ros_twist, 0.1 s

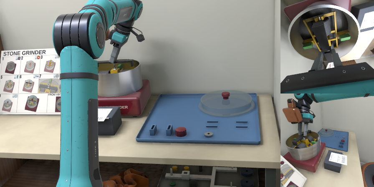R 813 -205 982, 16 40 -90, -93 38 0, 29. Camera -727 -94 1369, 93 -13 -34, -17 -98 -11

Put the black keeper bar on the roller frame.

twist: {linear: {x: 0.002, y: -0.003, z: -0.067}, angular: {x: 0.00, y: 0.00, z: 0.00}}
gripper: {position: 0.001}
